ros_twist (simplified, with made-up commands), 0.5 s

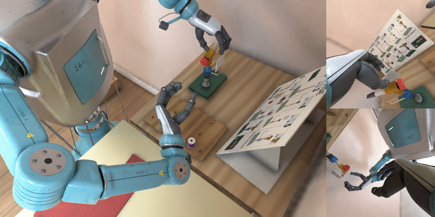R 502 -58 1023, 36 88 30, -93 36 7, 35, tips 15 22 124, 24 72 126, 6 72 125. L 544 160 1016, 28 11 -96, -94 23 -25, 39, tips 15 -20 124, 24 -74 126, 7 -73 126. Base. Camera 607 -470 1507, -24 56 -79, 95 31 -7

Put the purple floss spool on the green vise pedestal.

right_twist: {linear: {x: -0.002, y: -0.196, z: 0.086}, angular: {x: 0.00, y: 0.00, z: 0.00}}
right_gripper: {position: 0.036}
right_thumb: {thumb_x: 0.000, thumb_y: 0.000, thumb_z: 0.000}
right_index: {index_x: 0.000, index_y: 0.000, index_z: 0.000}
right_middle: {middle_x: 0.000, middle_y: 0.000, middle_z: 0.000}
left_twist: {linear: {x: -0.006, y: -0.199, z: -0.118}, angular: {x: -0.58, y: 0.07, z: 0.60}}
left_gripper: {position: 0.039}
left_thumb: {thumb_x: 0.000, thumb_y: 0.000, thumb_z: 0.000}
left_index: {index_x: 0.000, index_y: 0.000, index_z: 0.000}
left_middle: {middle_x: 0.000, middle_y: 0.000, middle_z: 0.000}
cmd_vel: {linear: {x: 0.000, y: 0.000}, angular: {z: 0.000}}
